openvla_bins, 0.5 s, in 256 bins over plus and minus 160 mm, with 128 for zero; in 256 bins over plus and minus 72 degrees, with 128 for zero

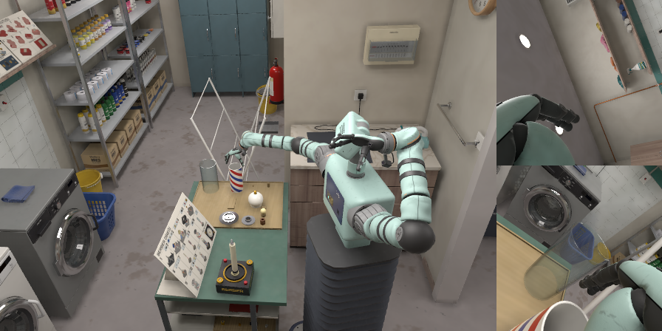R -79 -11 2245, 6 83 56, -92 -18 35, 81, tips 13 -12 102, 18 89 104, 3 92 104. L 277 -25 1111, -70 59 -41, 71 66 -25, 81, tips 13 10 103, 18 -89 104, 3 -90 105. Base. Camera 2340, -6 -82 -57

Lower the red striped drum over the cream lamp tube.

128 125 146 128 130 129 255 128 128 128 128 128 128 128 128 128 128 128 128 128 128 128 255 128 128 128 128 128 128 128 128 128 128 128 128
